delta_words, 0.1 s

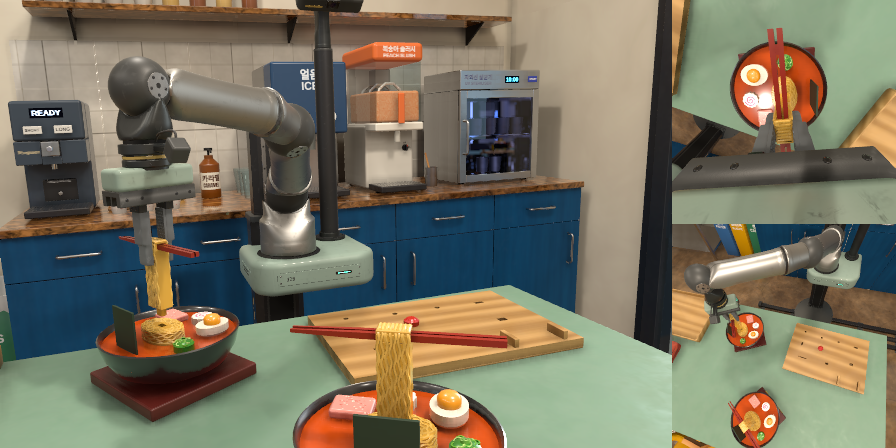R -253 173 725, 0 100 0, -66 0 -75, 19. Base. Camera 1224, -1 19 98, 100 3 0

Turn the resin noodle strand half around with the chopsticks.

R left 1 down 2 cw 1 close 19 B500500500
